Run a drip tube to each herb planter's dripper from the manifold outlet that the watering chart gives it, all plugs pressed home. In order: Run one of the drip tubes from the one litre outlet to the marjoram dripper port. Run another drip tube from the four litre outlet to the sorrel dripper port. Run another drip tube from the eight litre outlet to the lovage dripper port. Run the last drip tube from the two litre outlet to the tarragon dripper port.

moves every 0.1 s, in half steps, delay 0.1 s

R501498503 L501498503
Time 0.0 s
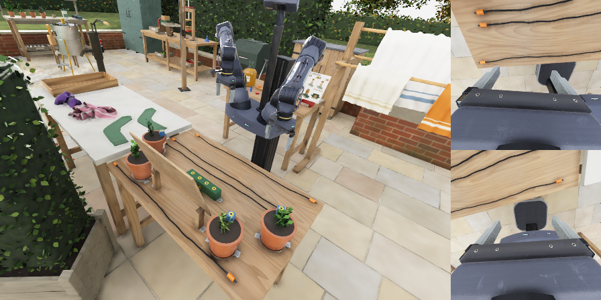C535 R507609532500600500437500577110e501533609 L571628454500600500436500577110e604534516

B502502501
B509506503
R499500502 B518512505
B527518508
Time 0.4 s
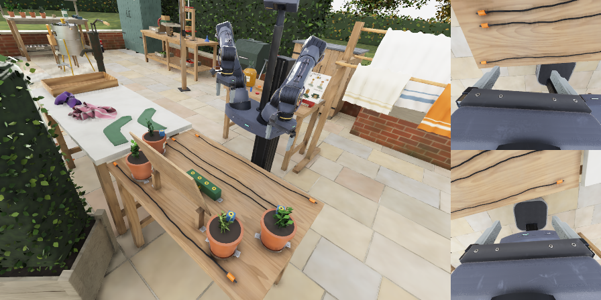C535 R507608528500600500436500577110e499533604 L571628451500600500436500577110e604534512

B535524511
B542528514
B549533515
B553536516
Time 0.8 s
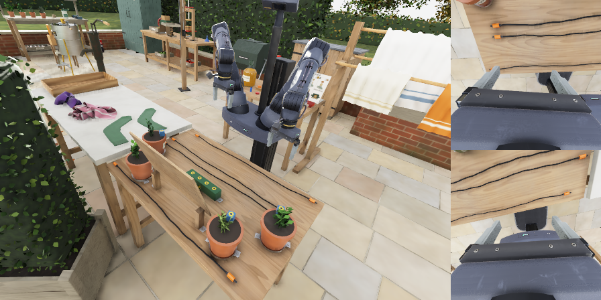C535 R503609506500600500433500574110e493533582 L571628431500600500433500574110e601534494

L499498502 B557539518
B557539518
B558540518
R501498503 B557539518
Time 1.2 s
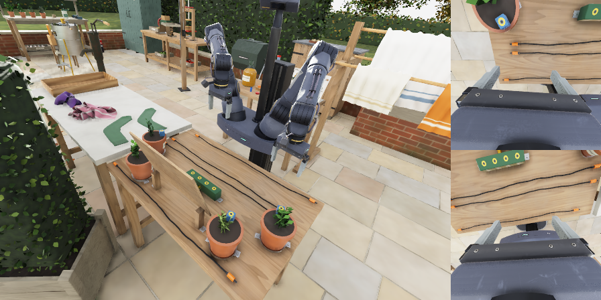C535 R500609475500600500429500571110e487533550 L571628403500600500429500571110e599534467

B554537518
B549533516
B543529513
B536524511
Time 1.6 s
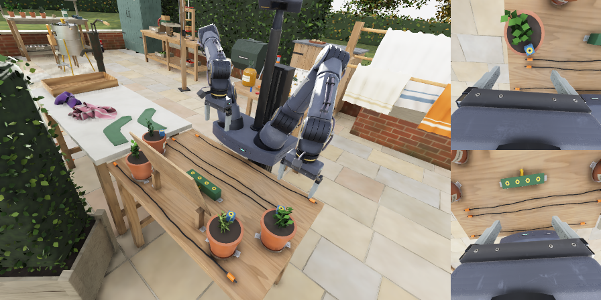C535 R499609447500600501426500568110e482533522 L574628379500600501426500567110e598534445

B529519509
B519513506
B511507503
hold
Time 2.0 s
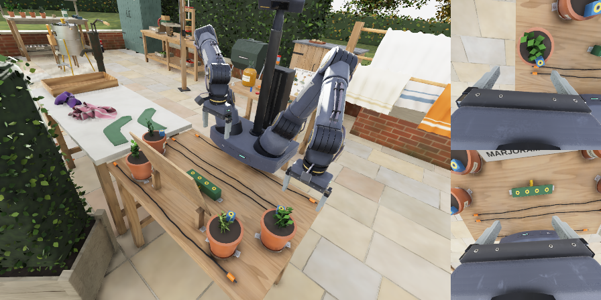C535 R499609435500600500425500566110e481533510 L575628369500600500425500566110e598533435

hold
hold
hold
hold
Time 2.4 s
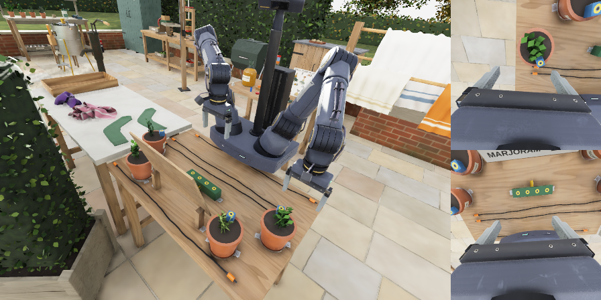C535 R499609436500600500425500566110e481533510 L575628369500600500425500566110e598534435

hold
hold
R489500507500498500460 L496498501500502500460
R475504510500494500460 L491498497500506500460
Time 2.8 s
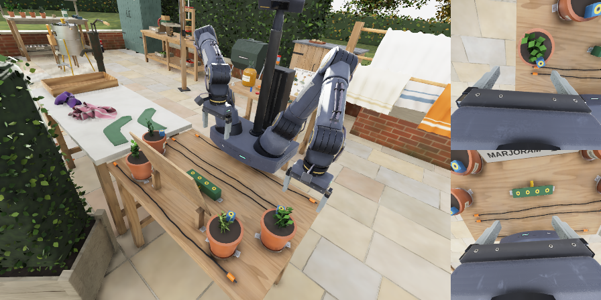C535 R499609436500600500425500566110e481533510 L575628369500600500425500566110e598534435

R451506518500488500460 L483498489499514502460
R429510525502480501460 L476498485499520502500
R410512531502476501460 L469498480499524502460
R400514534503474499461 L464498476499526504460
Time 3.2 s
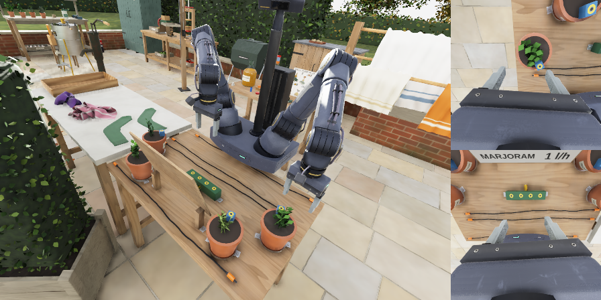C535 R485611440500600501417499556066e476533515 L570628365499600501434499575071e596535431

R393516536504472499500 L462498476499528504469
R392516535504472501500 L462496476499530504500
R392514535502472501500 L462498476499530502500
R393514536502472501500 L464498476499528504500
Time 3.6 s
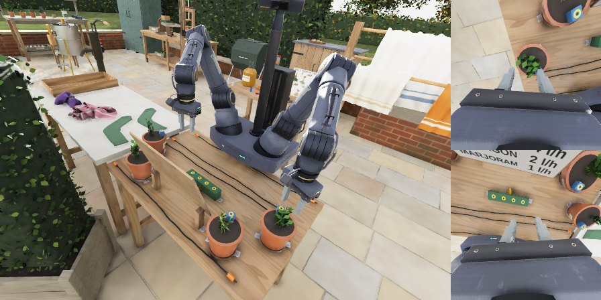C535 R463614447500600503407499538040e470534520 L562628360497600501452498587040e593538425

R393514536504470501500 L465498474499528504500
R395516537504470501500 L465498474499528504500
R396516535502472501500 L464498476499528502500
R392516535502472501500 L464498476499530502500
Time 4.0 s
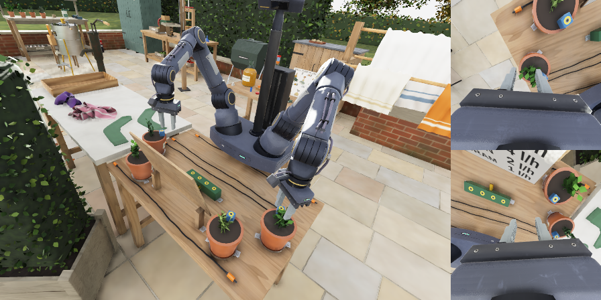C535 R441618454499600505402498518040e464537523 L554628354495600501470497595040e590541419

R393514536502472501500 L462498476499530504500
R396514535504472501500 L465498474499528504500
R396514535503472503500 L465498474501528504500
R396516535502472501500 L464498476499528502500
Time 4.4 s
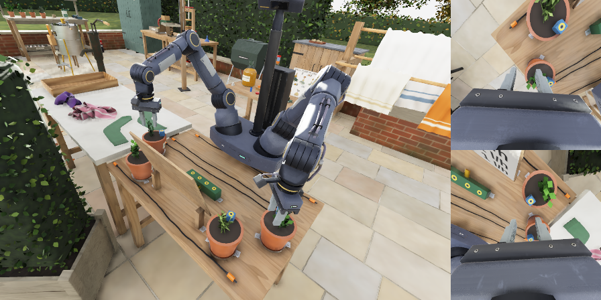C535 R419621461497600507400498497040e457541523 L546628348493600503491497600040e586546413

R393516536502472501500 L464498476499528502500
R394516534502472501500 L464496476499528504500
R394514534504470501500 L465498474501528504500
R396516535504470501500 L465500474499528504500
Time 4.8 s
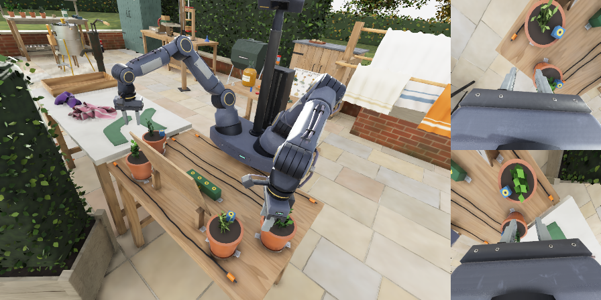C535 R396624468496600508403498477040e449549521 L539628343492600504512497599040e582551407

R399520532501472503500 L464506476499528504500
R405528527501472503500 L466514477499528504500
R422544516502472501500 L470534476499528502500
R443564505502474501500 L473556480499526502500
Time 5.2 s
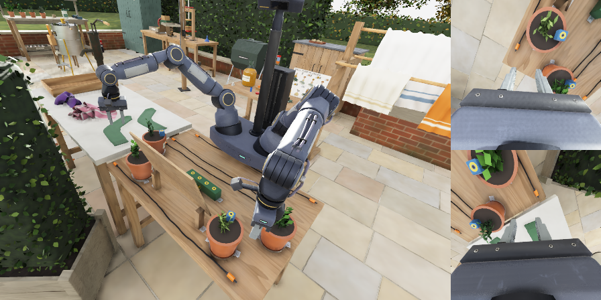C535 R377631473494599509410499457040e440560518 L531631338491599506532498595040e576559401

R462584493504474501500 L477580481499526504500
R476598485503474503500 L478596484499526504500
R482606481501476503500 L481604482499524504500
R483604481502476501500e472570477 L480604484499524504500
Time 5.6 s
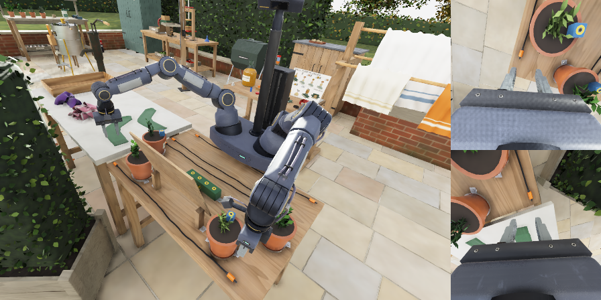C535 R370651471492599510419499442040e433572513 L526651333490599508549498587040e572570394

R486600484502478501500 L483600488499524502500
R490598486502478501500 L486598493499522502500
R494584494501482503500 L491582497499518502500
R499566497499486502500 L496566501499514502500
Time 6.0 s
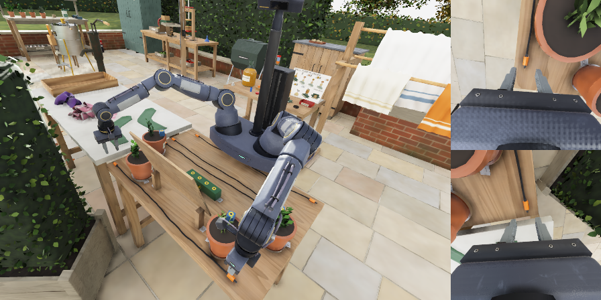C535 R367671468491599510429500430040e429585510 L523671331490599509562499578040e568584389

R500542500500490500500 L499544502499508502500
R502526501500494500500 L501528503499506502500
R502514501 L502514501
R501510503 L501510503
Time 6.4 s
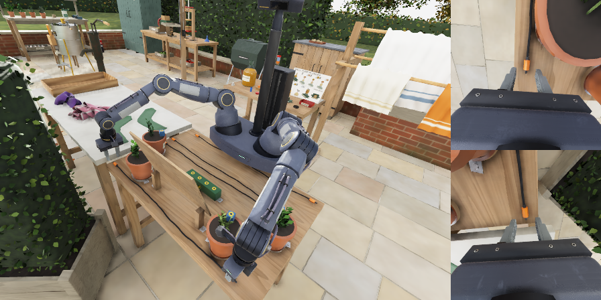C535 R367678468490599510432500426040e428589509 L523678331489599510566500575040e567589387

R501506503 L501504503
hold
hold
R502498501
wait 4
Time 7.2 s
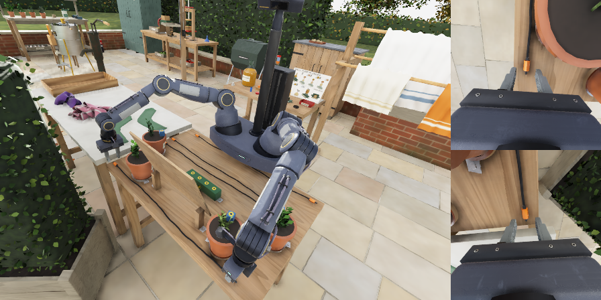C535 R367679468490599510432500426040e428589509 L523679331489599510566500575040e567589387

R503496503 L501498503
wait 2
L501498503
hold
R502500501500500500494 L501498503500500500494
R502506501500498500500 L501506504
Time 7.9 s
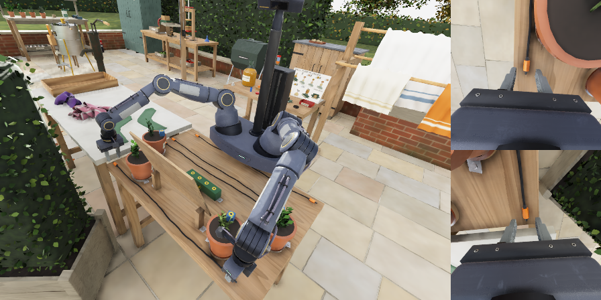C535 R367679468490599510432500426040e428589509 L523679332489599510566500575040e567589387

R502516501 L500516506
R504530501500496500500 L501532509
R504540499500496500500 L499540508498498499500
R504540499 L499540508
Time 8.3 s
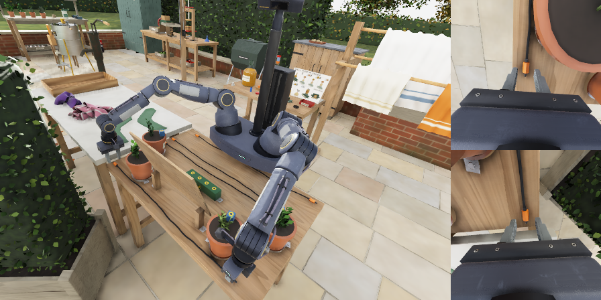C535 R368683468490599510434501425040e428592508 L523683333489599510566500575034e567592387

R502532501 L500534506
R501522503 L502522501
R501514503 L502512501
L502504501
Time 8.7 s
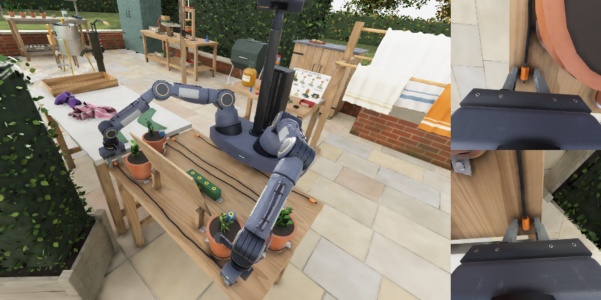C535 R368690467490599509434501425034e427596507 L522690333490599509566500576034e566595386

L501502503
R502504501500500500466 L501502503500500500466
hold
hold
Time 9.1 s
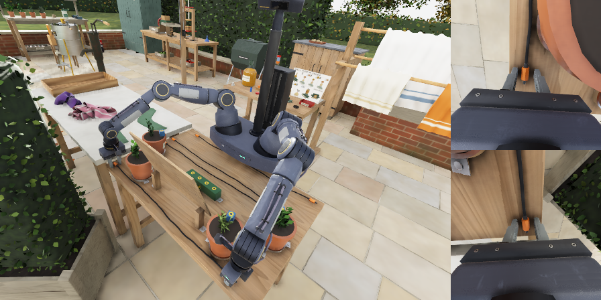C535 R368690467490599509434500425033e427596507 L522690333490599509566500576034e566595386

hold
hold
hold
hold
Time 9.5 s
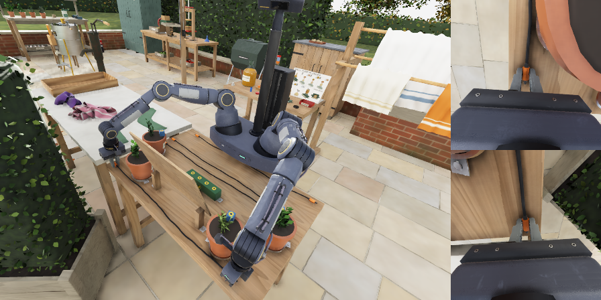C535 R368690467490599509434500425015e427596507 L523690333490599509565500576014e566595386

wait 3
R502492501497500501500 L496490499499500504500
R499478497494500504500 L494476498495500507500
R495448492490500509500 L491446495490500509500
R494422487487500512500 L489422490485500512500
R491400484484498514500 L486402486484500514500
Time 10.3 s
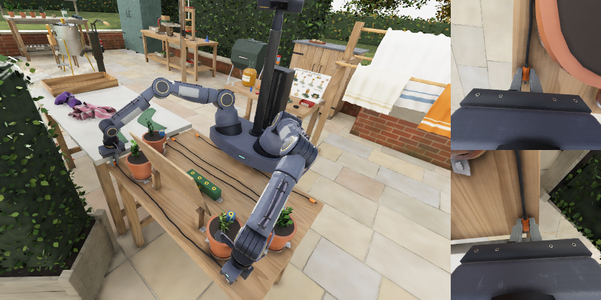C535 R367683466485599504434494425015e428587511 L521683332485599504565507575014e570586388

R486392484483500513500 L486392484484500514500
R486386484483500513500 L486386484484500514500
R490386488484500514500 L488386487484500514500
R491386488487500512500 L489386490485500512500
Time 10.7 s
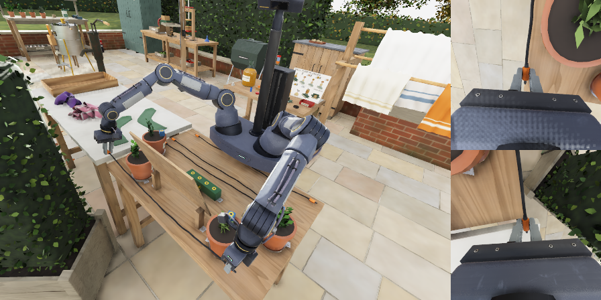C535 R364661462476597493436478426015e432572517 L518661329475597493564522574014e575572393

R493384491488500510500e520454528 L493384491487500512500
R494384494488500510500 L494384494490500511500
R496382499488500509500 L497384497490500509500
R499386497491500507500 L499386497491502507500
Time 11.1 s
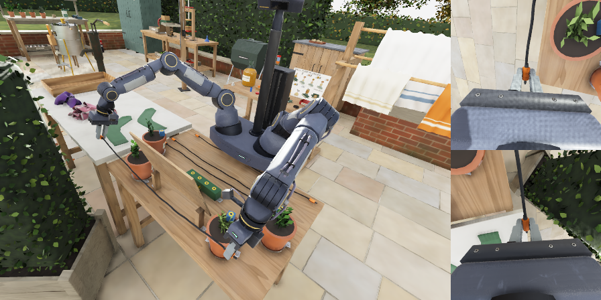C535 R362637460468593484438467429015e437562523 L516637327468593484562533571014e579561399

R496386499490500509500 L499386497490500509500
R499386497490500509500 L499386497490500509500
R499384497490500509500 L499384497490500509500
R499386497491500507500 L499384497491500507500
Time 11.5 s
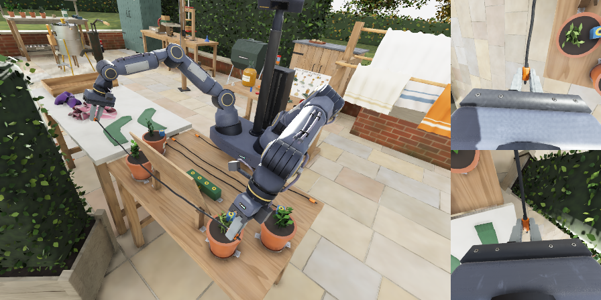C535 R362613460462590478441458431015e443554526 L515613326462590478560542569014e582554405

R498388499491500507500 L499386497491500507500
R498396499491500507500 L498398499491500507500
R499412497491500507500 L498412499491500507500
R498434499 L500436500494500506500
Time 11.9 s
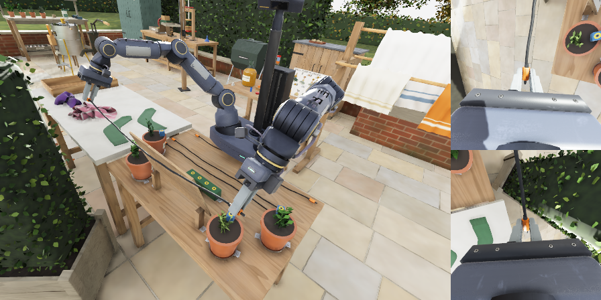C535 R361591459458586472443451434015e446551526 L515591325457586472557550566014e581550408

R500458500497500503500 L500458500
R499482502 L502480501
R501492503
hold
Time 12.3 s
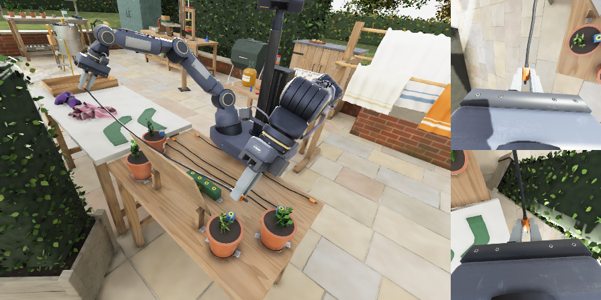C535 R361583459456585470444448435015e446551525 L514583325455585471556552564014e580550408

hold
hold
hold
B497500500
B489500500
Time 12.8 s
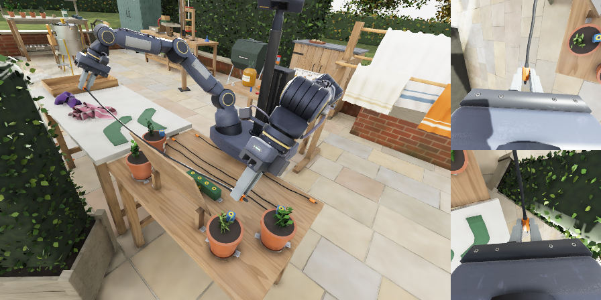C535 R361584459456585470444448435015e447550525 L515583325455585471556552565014e581550409

R503498503 B477500500
B464500500
B453500500
B443500500
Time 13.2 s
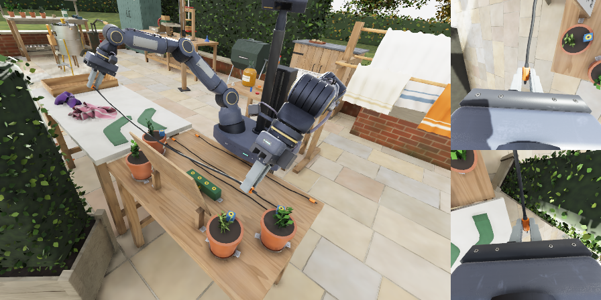C535 R370583469456585470444448435015e456550536 L524583335455585471556552565014e590549419

B437500501
B434500501
L500500500 B434500500
B436501500
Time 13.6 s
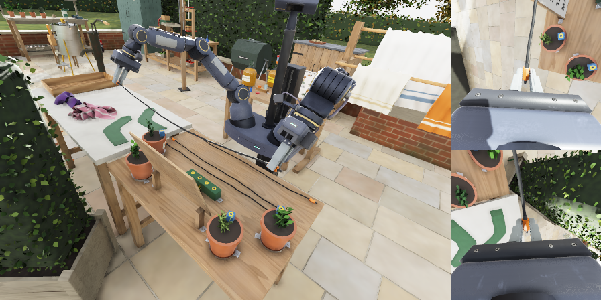C535 R388583489456585470444448435015e473550555 L542583356455584470556552564014e608550439

B438501500
B444500500
B453500500
B465500500
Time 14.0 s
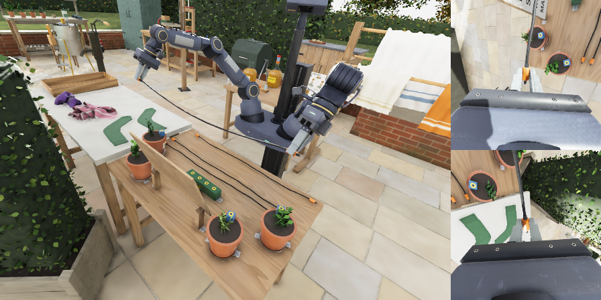C535 R404583507456585470444448435015e489551572 L558583374455584470556552564014e623550456

B477500500
B489500500
hold
hold
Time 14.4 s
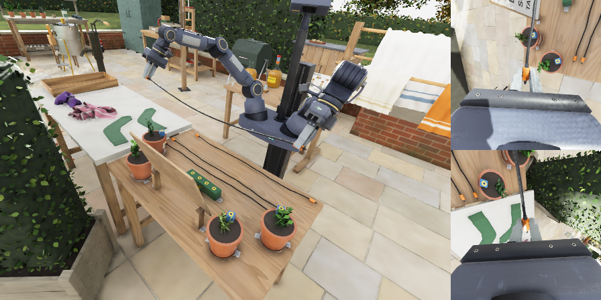C535 R407584511456585470444448435015e493551577 L561583377455585471556552565014e627550461

hold
hold
R503496503
L501500503
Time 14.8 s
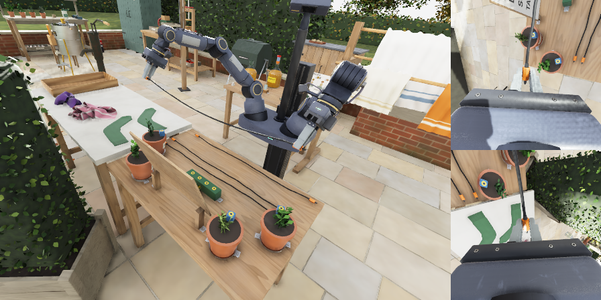C535 R407583511456585470444448435015e493551577 L561583378455585471556552565014e627550461

R502500501
hold
hold
hold
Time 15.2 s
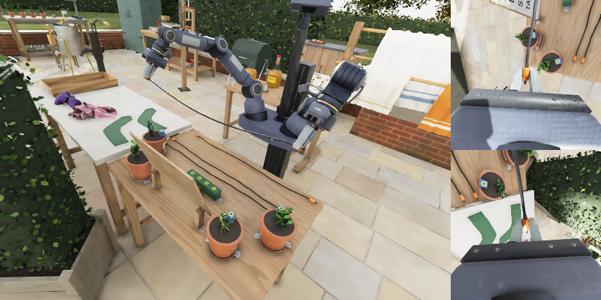C535 R407584511456585470444448435015e493551577 L561584378455585471556552565014e627550461

hold
hold
R508508507503500499500 L508506507503500499500
R516520514503500497500 L516518514503500497500
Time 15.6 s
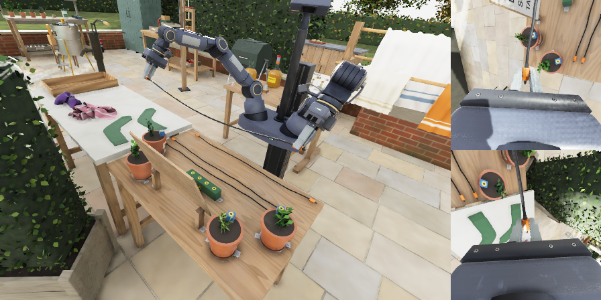C535 R408584511456585471444449435015e493550577 L561584378456585471556551565014e627550461

R530538528506500494500 L532538524506500494500
R544554537510500491500 L545554535510500491500
R556570546512500490500 L556570546512500490500
R562580552515500488500 L563582550515500488500
